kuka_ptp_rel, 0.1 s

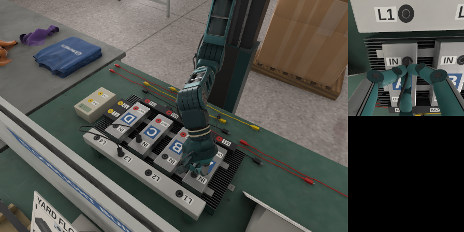R joints -17 30 74 27 -74 138, 560 195 152, 0 1 -100, -52 -85 -1, 4, tips 0 -7 153, 10 6 153, -11 6 154. Torso joints 811. Base. Camera 890 317 769, -56 -37 -74, -57 82 3

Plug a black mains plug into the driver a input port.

PTP_REL {A1 -0.08, A2 0.00, A3 -1.05, A4 0.10, A5 0.94, A6 -0.42}
GRIP(43.5)
SET_thumb({thumb_x 0.0, thumb_y 1.0, thumb_z -1.0})
SET_index({index_x -1.0, index_y -0.5, index_z -1.5})
SET_middle({middle_x 0.5, middle_y -0.5, middle_z -1.5})
